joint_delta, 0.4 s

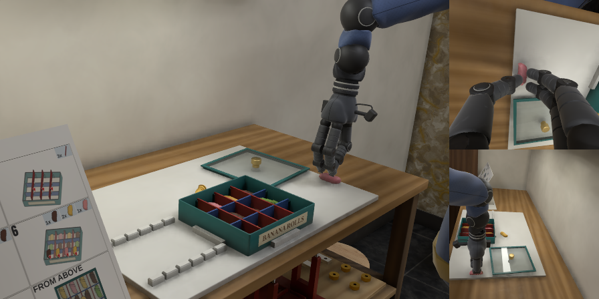R joints 102 63 -121 117 -64 1 49, 623 -379 53, -1 14 -99, -5 99 14, 5, tips 0 -14 175, 15 14 177, -15 14 177. Torso joints 667. Base. Camera -30 718 533, 63 -69 -34, -72 -69 5

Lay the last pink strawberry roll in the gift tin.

R492500500497507493497495t500502500i500497500m500497500
